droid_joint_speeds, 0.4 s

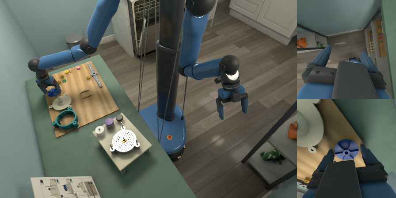R joints 41 29 59 0 -88 -71, 478 -555 20, 0 0 -100, 51 -86 0, 86. L joints 58 -9 145 0 -109 -18, 254 497 237, 24 40 -88, 66 -73 -15, 94. Torso joints 809. Base. Camera 838 447 930, -52 -35 -78, -52 86 -4

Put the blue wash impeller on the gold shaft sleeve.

[0.00, -0.01, 0.01, 0.00, 0.00, 0.00, 0.33, 0.00, 0.00, 0.00, 0.00, 0.00, 0.00, 0.00, 0.000, 0.000, 0.000, 0.000]
